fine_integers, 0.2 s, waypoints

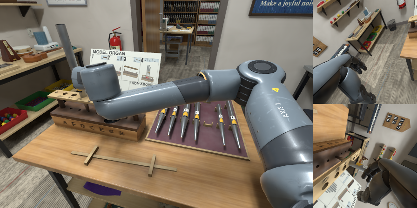R 669 -59 253, 81 -48 -34, 51 86 0, 35, tips 17 21 123, 26 73 125, 6 72 124, -13 41 66. L 458 442 288, 1 0 -100, -95 -31 -1, 68, tips 17 -4 124, 27 -89 125, 6 -89 125, -13 -40 66. Base. Head -25 33. Camera 131 -38 474, 76 -36 -54, -43 -90 0
66911,-5941,25313,5057,18694,-3565,3469,1659,2111,12338,2585,7250,12480,560,7208,12434,-1315,4065,6631,45784,44168,28781,-25395,18404,-157,6803,1690,-450,12355,2741,-8896,12480,560,-8909,12484,-1311,-4024,6624,0,0,0,-4406,5723

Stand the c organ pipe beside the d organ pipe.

66562,-11528,24297,5214,20364,-3080,3425,1664,2087,12339,2575,7243,12481,560,7199,12436,-1335,4054,6569,45791,44193,28769,-25392,18394,-147,6786,1700,-410,12354,2781,-8957,12478,560,-8951,12477,-1327,-4026,6571,0,1,1,-4383,5736
